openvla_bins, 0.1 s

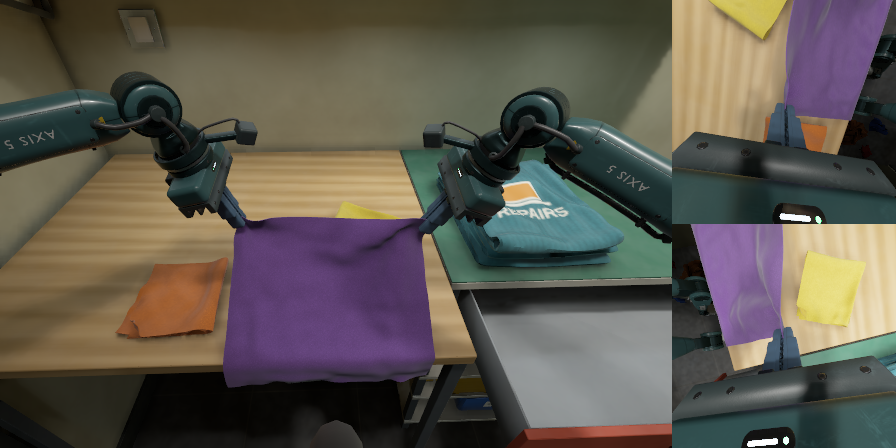R 147 0 527, -40 59 70, -2 -77 64, 2. L -160 -9 531, 27 61 75, 0 77 -63, 2. Base. Head 0 40. Camera 1297, 0 -77 -64

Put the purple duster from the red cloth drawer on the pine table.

128 128 134 129 128 128 0 128 128 134 129 128 128 1 128 128 128 128 128
